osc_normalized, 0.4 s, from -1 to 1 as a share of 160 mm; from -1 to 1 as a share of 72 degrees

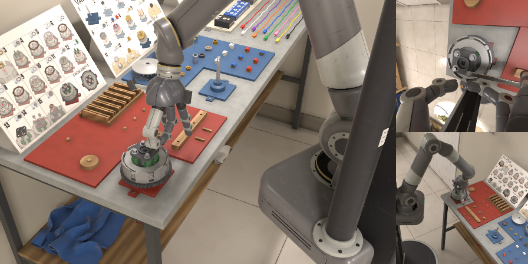R 424 257 123, -22 31 -92, 52 -77 -38, 15, tips 0 -20 158, 30 123 158, 0 18 160, -30 125 156. Base. Camera -366 689 862, 65 -45 -61, -57 -82 1

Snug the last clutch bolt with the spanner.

[-0.007, 0.094, 0.001, 0.001, 0.001, -0.479, 0.81, 0.000, 0.000, 0.000, 0.000, 0.005, -0.008, 0.000, 0.000, 0.000, 0.000, 0.000, 0.000, 0.001, 0.000, -0.001]
